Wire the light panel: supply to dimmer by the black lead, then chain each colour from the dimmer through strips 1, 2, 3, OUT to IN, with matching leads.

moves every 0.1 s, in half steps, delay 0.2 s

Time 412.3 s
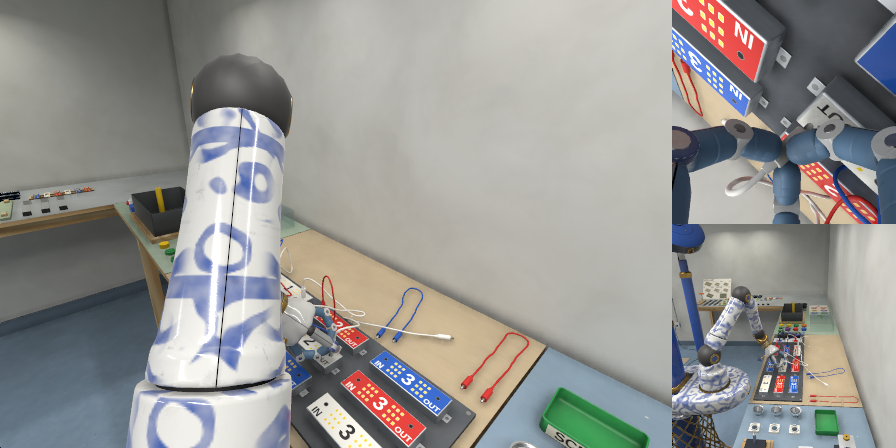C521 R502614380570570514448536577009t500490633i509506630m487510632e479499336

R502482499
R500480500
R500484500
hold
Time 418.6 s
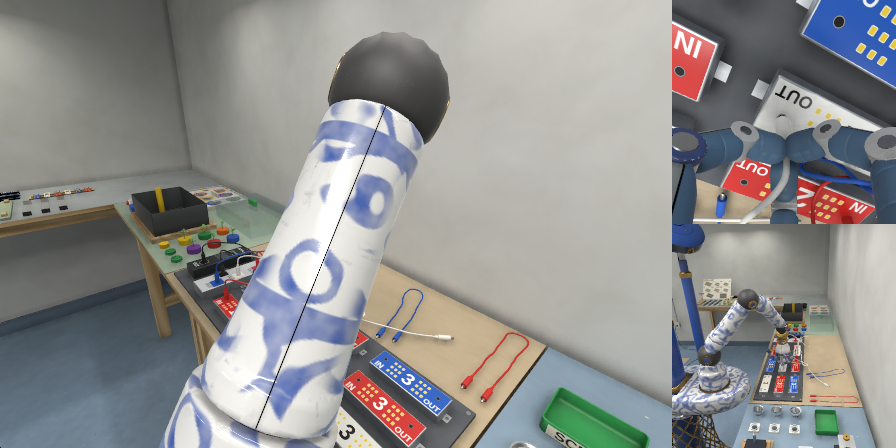C521 R501613383500600500436500577002t500494633i507504634m490506633e512496323

Rt500510493i488493490m511493491
Rt500509494i489494491m509495492
Rt500509494i488493491m510494492
Ri488493490m510493491
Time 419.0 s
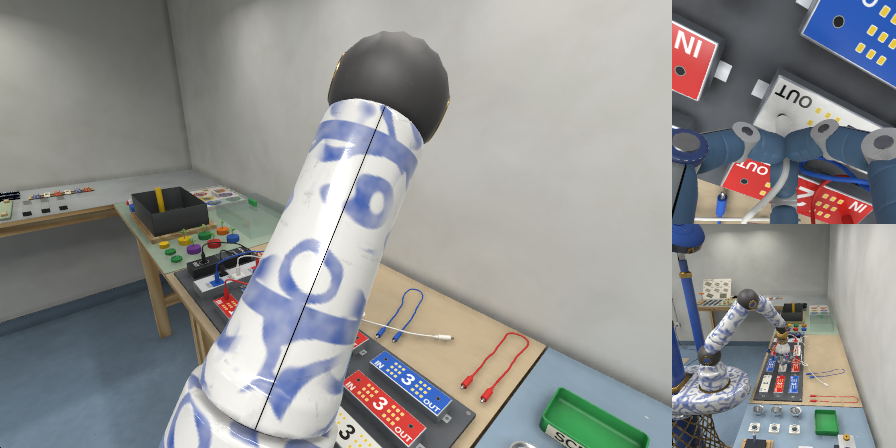C521 R501613383500600500436500577001t500494633i507504634m491506634e512496323

Rt500510493i487492489m511493490
R500506500
R500512500t500511492i486492488m512492489
R500520500i485491487m513492489
R499524498498500501500
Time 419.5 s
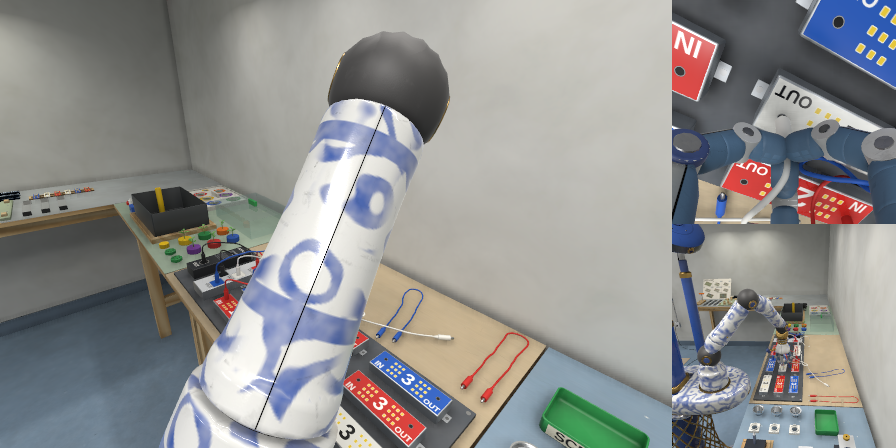C521 R501613383500600500436500577001t500494633i507505634m491506633e513497324

R499528498t500512492i484490487m514491488
R500534500
R500534500
R501532502
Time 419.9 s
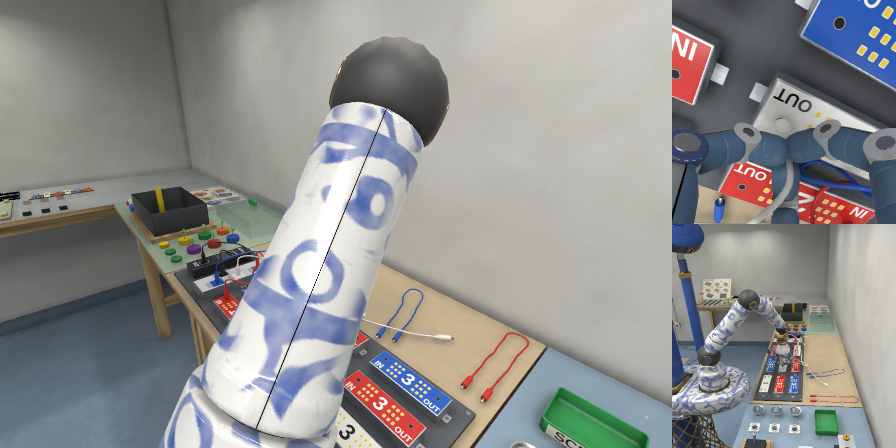C521 R501615383500600500436500577002t500494632i508505633m489506632e513498325

hold
R499530503
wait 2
R498526505t500510494i486492490m514492491
R497522508t500500498i495497496m506497496
R497518508t500490501i506503500m497502500
